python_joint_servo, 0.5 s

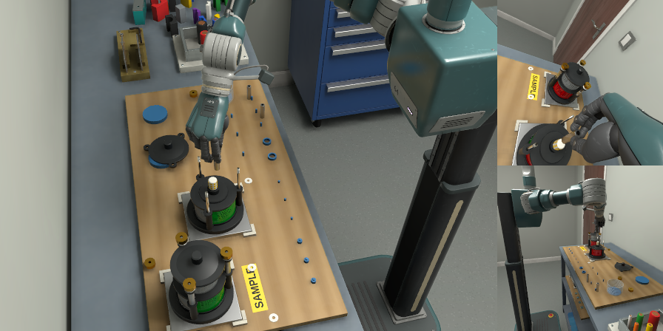R joints 101 44 -105 110 90 -44 8, 512 -16 234, 0 -1 -100, 51 86 -1, 3, tips 15 37 124, 24 56 126, 6 54 125, -10 43 56, -22 42 51. Torso joints 796. Base. Camera 627 813 1088, -15 -67 -73, -97 22 0
arm.servo_j([1.768, 0.762, -1.833, 1.918, 1.574, -0.772, 0.132])
arm.gripper.move(0.003)
arm.move_thumb(0.015, 0.037, 0.124)
arm.move_index(0.024, 0.056, 0.126)
arm.move_middle(0.006, 0.054, 0.125)
arm.move_ring(-0.010, 0.043, 0.056)
arm.move_little(-0.022, 0.042, 0.051)
torso.move(0.796)
base.move(0.000, 0.000, 0.000)

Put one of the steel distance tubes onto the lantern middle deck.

arm.servo_j([1.748, 0.587, -1.834, 1.758, 1.581, -0.745, 0.153])
arm.gripper.move(0.000)
arm.move_thumb(0.016, 0.050, 0.120)
arm.move_index(0.022, 0.048, 0.122)
arm.move_middle(0.006, 0.049, 0.122)
arm.move_ring(-0.011, 0.042, 0.056)
arm.move_little(-0.021, 0.041, 0.051)
torso.move(0.797)
